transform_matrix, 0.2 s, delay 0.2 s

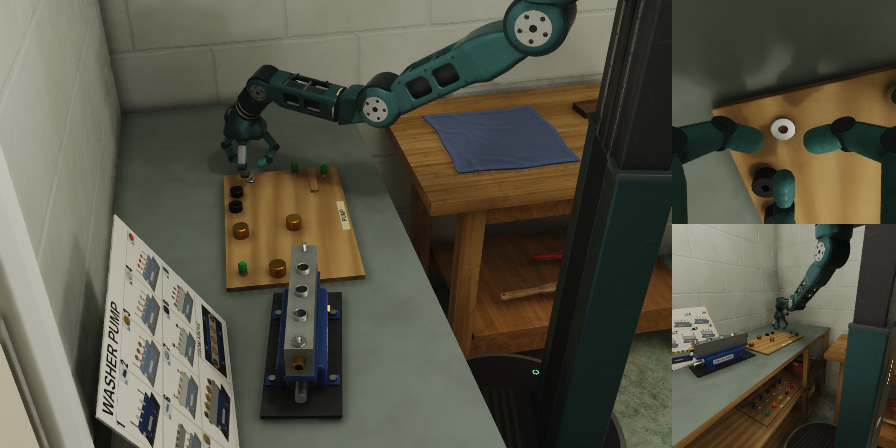R 647 -224 42, 0 1 -100, -85 52 1, 35, tips 0 -27 136, 22 13 136, -22 13 136. Base. Camera 333 1253 934, 6 -82 -57, -100 -7 -2
matrix: -0.523 -0.852 -0.003 0.647 -0.852 0.523 0.006 -0.224 -0.003 0.006 -1.000 0.042; gripper: 0.035; thumb: 0.000 -0.027 0.136; index: 0.022 0.013 0.136; middle: -0.022 0.013 0.136
base: 0.000 0.000 0.000

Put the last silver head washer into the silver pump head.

matrix: -0.523 -0.853 0.002 0.648 -0.853 0.523 0.002 -0.225 -0.003 0.000 -1.000 0.036; gripper: 0.034; thumb: 0.000 -0.024 0.136; index: 0.020 0.012 0.136; middle: -0.020 0.012 0.136
